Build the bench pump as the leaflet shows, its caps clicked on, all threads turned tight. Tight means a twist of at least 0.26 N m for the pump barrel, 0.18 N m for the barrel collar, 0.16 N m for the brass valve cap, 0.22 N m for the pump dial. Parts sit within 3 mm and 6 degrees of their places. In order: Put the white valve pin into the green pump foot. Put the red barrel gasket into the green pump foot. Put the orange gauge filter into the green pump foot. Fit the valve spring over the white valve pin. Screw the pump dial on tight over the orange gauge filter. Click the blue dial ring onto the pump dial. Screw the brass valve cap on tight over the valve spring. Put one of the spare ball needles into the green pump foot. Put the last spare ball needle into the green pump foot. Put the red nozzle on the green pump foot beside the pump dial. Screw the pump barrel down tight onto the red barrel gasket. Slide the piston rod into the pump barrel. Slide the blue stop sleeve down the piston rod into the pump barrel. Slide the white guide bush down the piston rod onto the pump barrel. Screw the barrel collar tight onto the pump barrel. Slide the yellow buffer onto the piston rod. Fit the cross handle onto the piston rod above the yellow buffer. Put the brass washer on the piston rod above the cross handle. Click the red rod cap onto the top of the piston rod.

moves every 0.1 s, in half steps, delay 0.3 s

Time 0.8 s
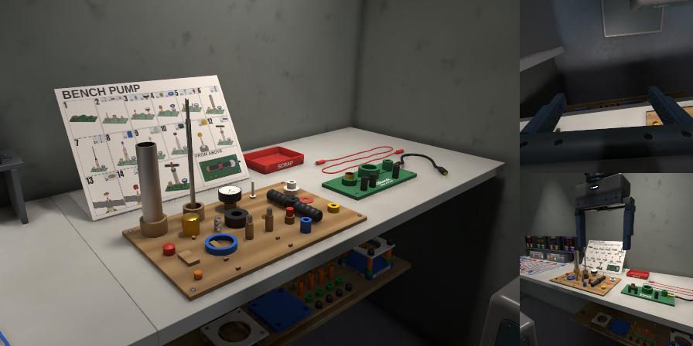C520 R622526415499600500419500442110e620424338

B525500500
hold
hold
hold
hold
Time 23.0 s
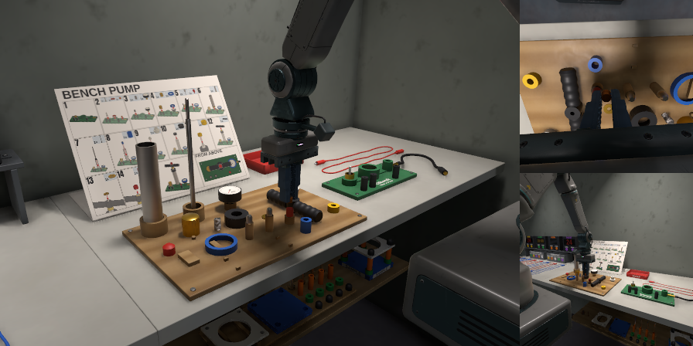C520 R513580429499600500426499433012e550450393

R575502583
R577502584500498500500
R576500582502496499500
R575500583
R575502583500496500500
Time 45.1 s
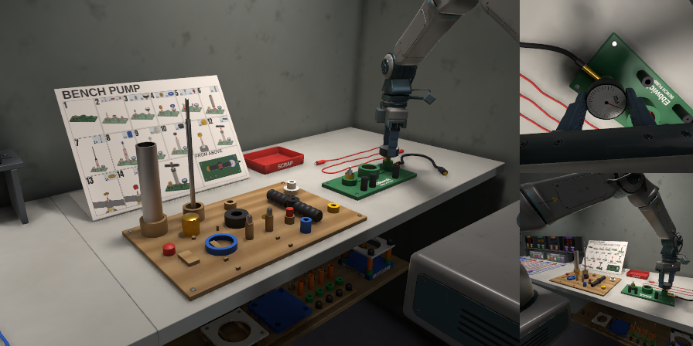C520 R588583514499600499482499402050e598476441

R499504498501620497500
R500504500499620498500
R500502500499620498500
R499502498498620496500
R499502498498620496500
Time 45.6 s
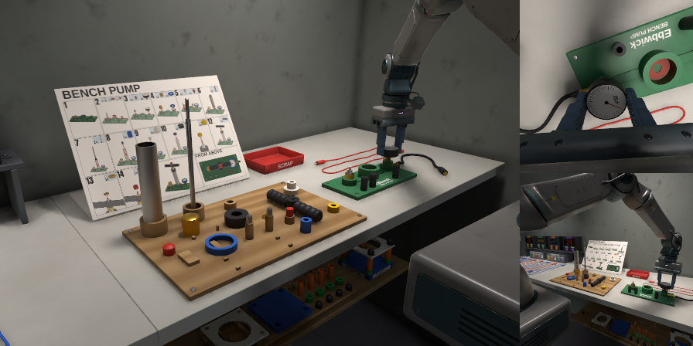C520 R588583514499600500406499467050e589476440

R499502498498618496500
R499502498499618498500
R500502500499618498500e458522497
R500502500499620498500
R500502500499620498500
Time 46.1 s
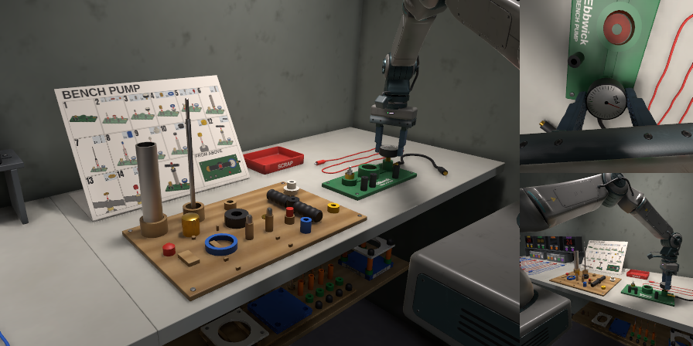C520 R588583514499600500418499557050e580478439

R500500500497618499500
R500500500497618499500
R500500500497618499500
R500500500499612498500
R500500500500572500500
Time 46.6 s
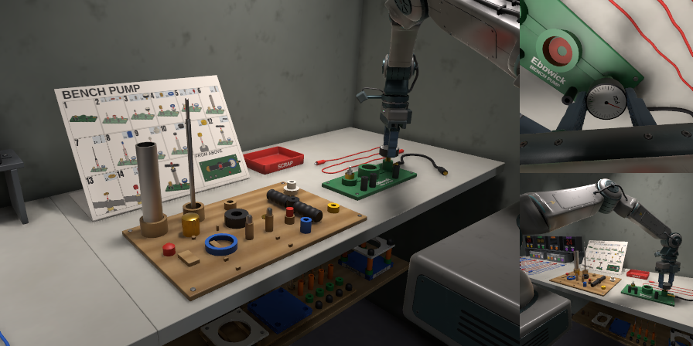C520 R588583514500600500519500598050e571483438

R500500500498530501500
hold
hold
R500500500500500500511
hold
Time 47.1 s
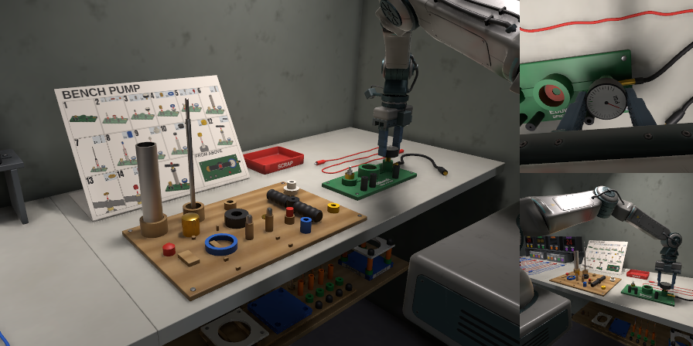C520 R588583514500600500580500560050e567486438

hold
hold
R499500498498492501500
R499500498498452501500
R500500500500410500500
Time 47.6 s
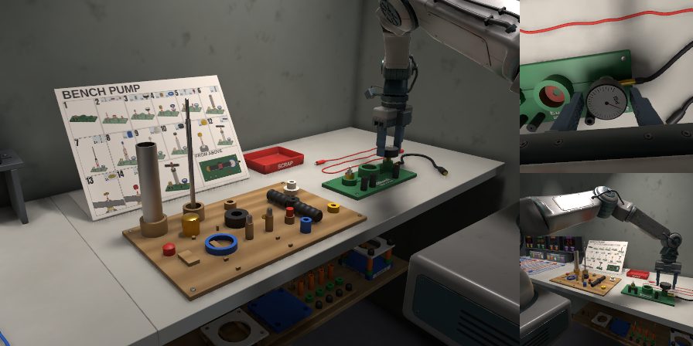C520 R588583515500600500580500559061e567486438

R500500500500386500500
R502500499498382501500
R500500500498382501500
R500500500500382500500e523484501
R500500500500382500500
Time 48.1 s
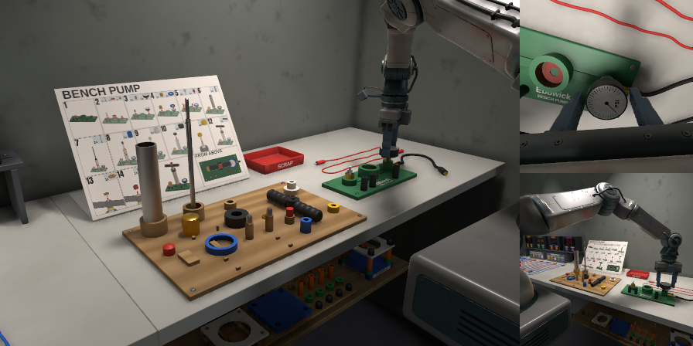C520 R588583514500600500549500587061e570484438

R500500500498382501500
R502500499498382501500
R500500500499382503500
R499500498499382503500
R500500500500382500500
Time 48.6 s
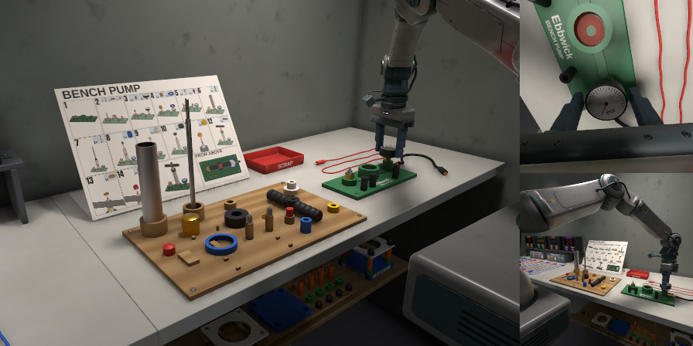C520 R588583514500600499441501581061e578480439

R500500500500380500500
R500500500500380500500
R503500501498382501500e530496502
R500500500498382501500
R497500499500382500500
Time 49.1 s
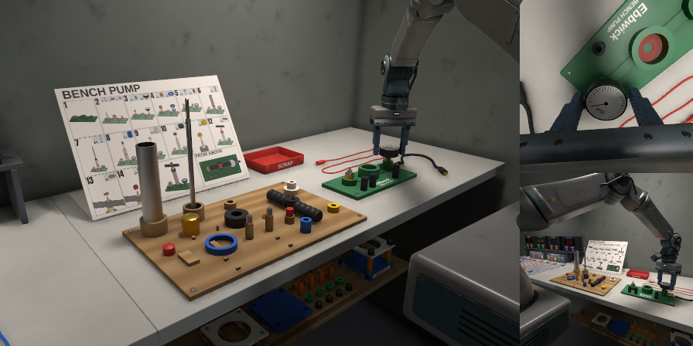C520 R588583514500600500401500489061e587477440

R500500500501382502500
R502500499500382500500
R500500500498382501500
R498500501498382501500
R500500500500382500500
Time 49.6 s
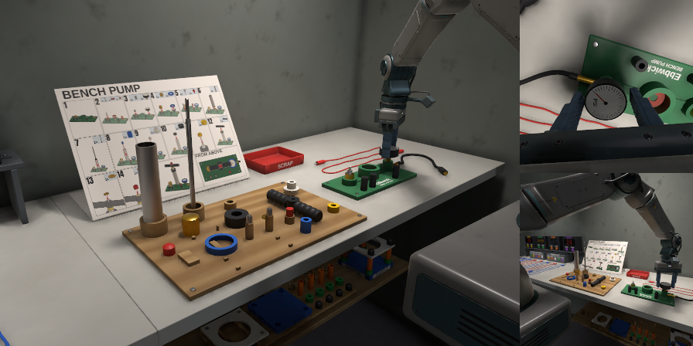C520 R588583514500600500460500408061e595476441

R500500500500382500500
R499500498500390500500
R500500500498428501500
hold
R500500500501496502500
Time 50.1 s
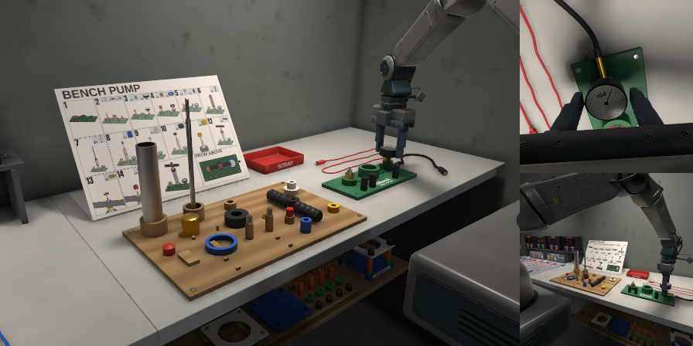C520 R588583514500600499559500420061e604477442

R500500500
R500500500500500500479
R500500500
hold
R500500500
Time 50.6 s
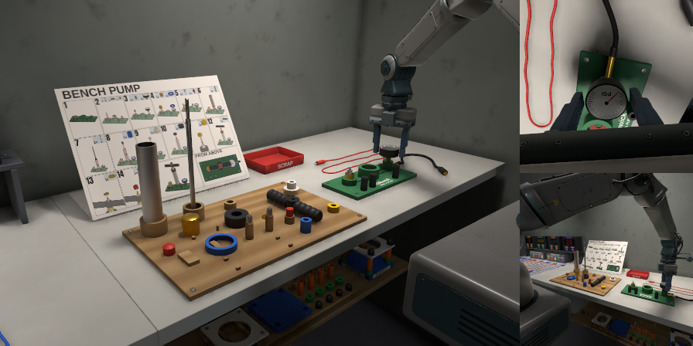C520 R588583514499600500582500442061e608478442

R500500500500526500500
R500500500500570500500
R500500500500604500500
R500500500502618499500
R500500500501618497500
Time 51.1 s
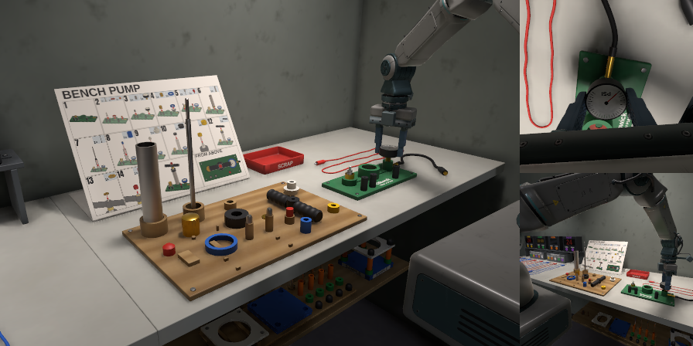C520 R588583514499600499581500442051e607478442

R500500500501618497500
R500500500501618497500
R502500499501620497500
R502500499501618497500
R502500499499618498500
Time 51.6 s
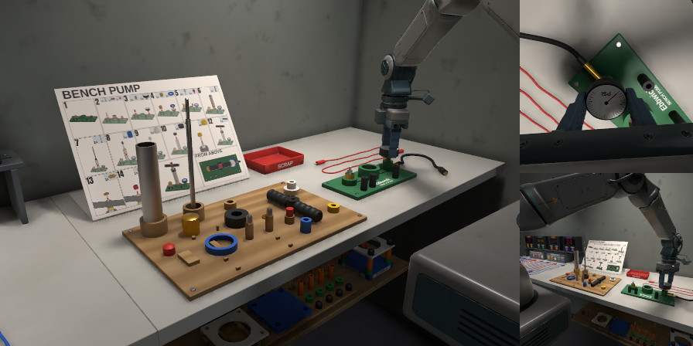C520 R588583514499600499492499400051e599476441

R502500499499618498500e453506497
R501500497499618498500
R501500497499618498500
R499500498499618498500
R499500498498618496500
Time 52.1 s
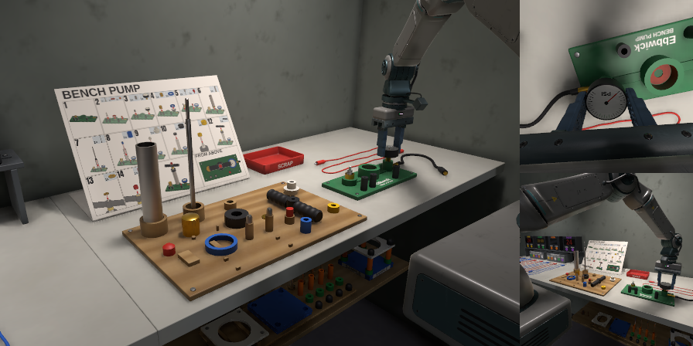C520 R588583515499600500409499458051e590477440

R499498498499620498500
R499498498499620498500
R499498498499618498500
R499498498497618499500
R499498498497618499500
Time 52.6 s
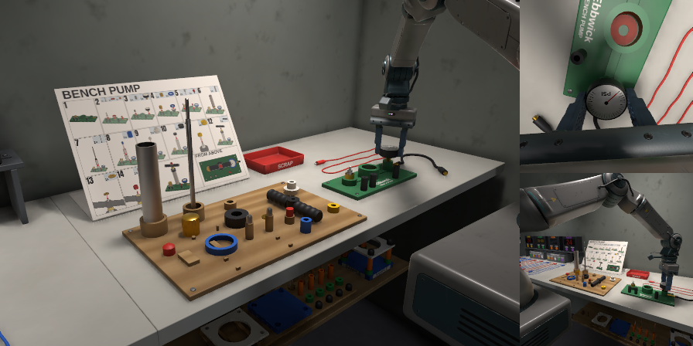C520 R588584515499600500418499557051e580479439

R499498498497618499500
R499498498497618499500
R499498498497618499500
R499498498497618499500
R499498498497594499500
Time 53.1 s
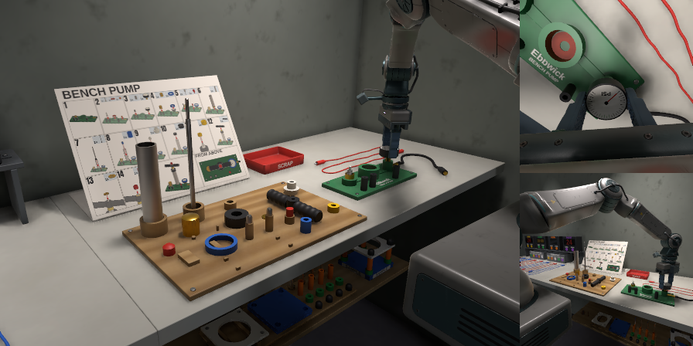C520 R588584514500600500498500600051e572482439

R497498499498550501500
hold
hold
R498498501498498501511
hold
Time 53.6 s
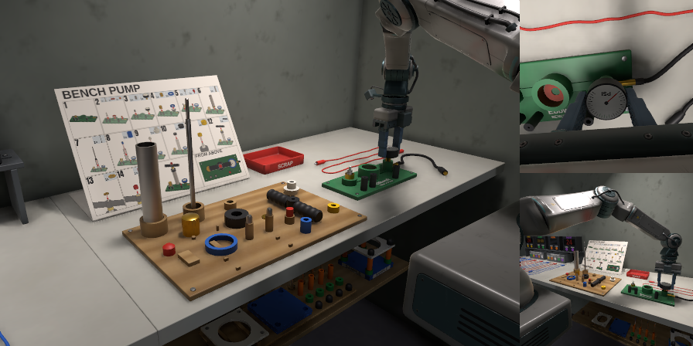C520 R588584514500600500580500560051e567486438

R502500499497492499500
R504500498500452500500
R502500499500410500500
R500500500500386500500e521484501
R500500500498382501500
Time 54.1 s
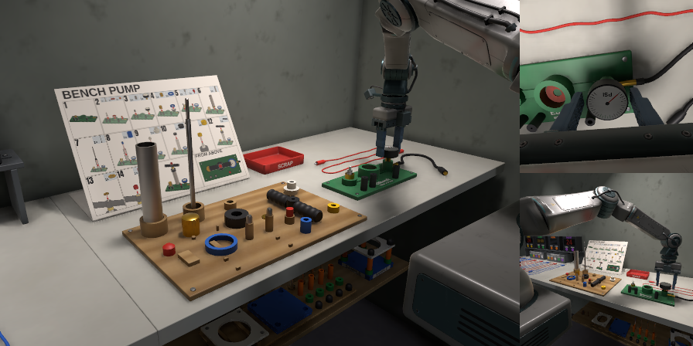C520 R588584514500600499579501561062e567487438

R499500498498382501500
R502498499498382501500
R500500500500382500500
R500502500500382500500
R500500500498382501500
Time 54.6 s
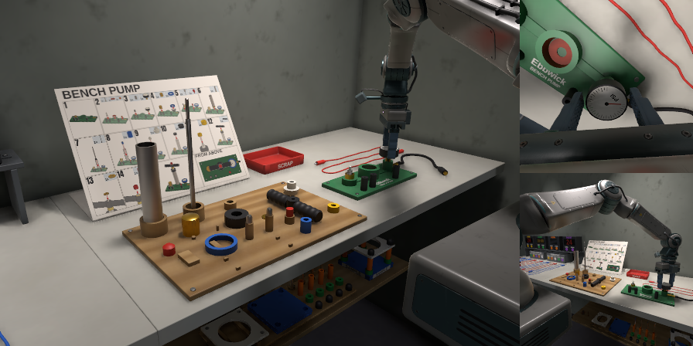C520 R588584514500600499499501600062e573482439

R502500499498382501500
R500500500498380501500
R500500500500380500500e526492502
R500500500499382503500
R500500500498382501500
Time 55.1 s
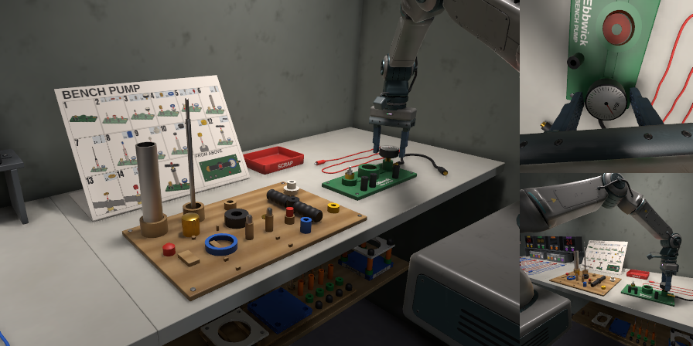C520 R588584514500600499413500550062e581479440

R500500500500382500500
R500500500500382500500
R500500500498382501500
R500500500498382501500
R500500500501382502500
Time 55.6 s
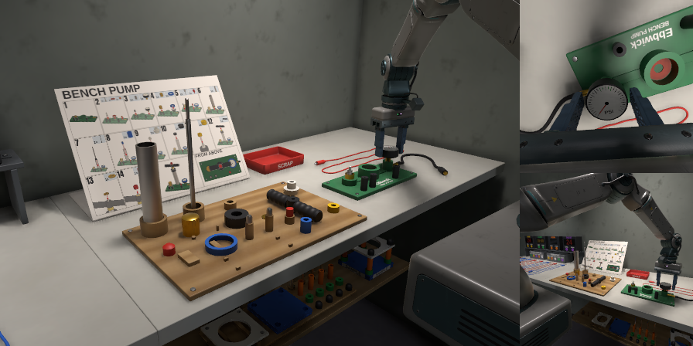C520 R588584514500600499409500458062e589477440

R500498500501382502500
R500498500500382500500
R500500500500390500500
R499500498500428500500
hold
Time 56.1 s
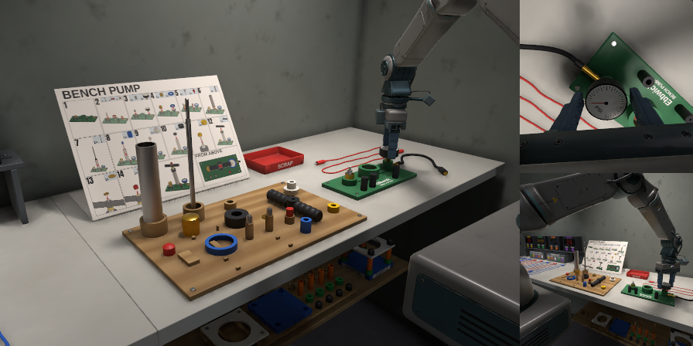C520 R588583514499600500501500400062e599476441

hold
R500500500500500500500
R501500502500500500479
hold
hold
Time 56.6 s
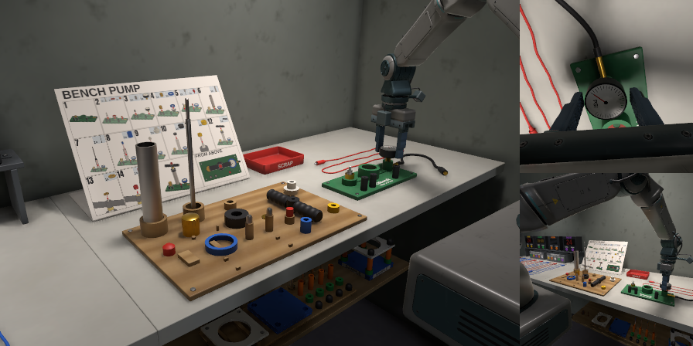C520 R588583514500600500551500414062e604477441

hold
R500500500500526500500
R500502500500570500500
R500502500500604500500
R500502500500616500500
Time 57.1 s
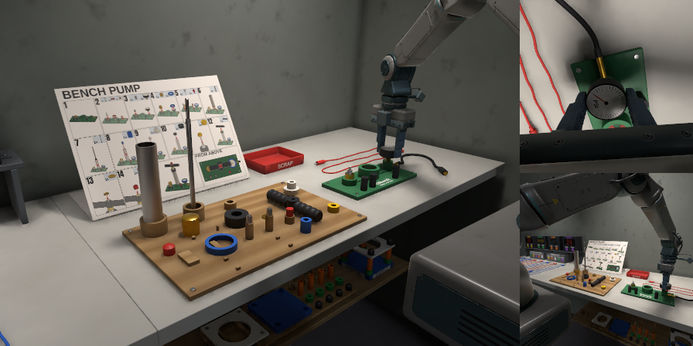C520 R588583514500600500551500414051e604477442

R500500500500618500500
R500500500500618500500
R500500500500618500500
R500500500499620498500
R500500500499620498500
